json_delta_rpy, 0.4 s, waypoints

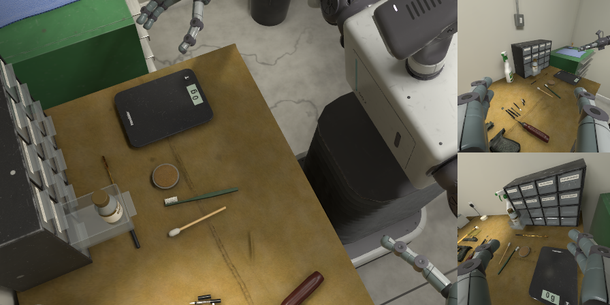R 539 -284 282, 81 42 -41, 35 -90 -24, 111, tips 0 -65 146, 12 64 147, -12 64 147. L 424 324 345, 69 -68 -25, -71 -70 -6, 126, tips 0 75 145, 12 -74 147, -12 -74 147. Camera 657 309 1013, -16 -37 -91, -92 40 0

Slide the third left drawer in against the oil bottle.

{"right": {"position": {"x": 22.6, "y": 40.3, "z": -17.3}, "rotation": {"roll": -2.7, "pitch": 1.3, "yaw": -0.1}, "grip": 0.68, "thumb": {"thumb_x": 0.0, "thumb_y": 10.3, "thumb_z": -0.3}, "index": {"index_x": 0.0, "index_y": -17.8, "index_z": -0.4}, "middle": {"middle_x": 0.0, "middle_y": -17.8, "middle_z": -0.4}}, "left": {"position": {"x": -0.3, "y": 0.9, "z": 0.0}, "rotation": {"roll": 0.0, "pitch": -0.1, "yaw": 0.0}}}
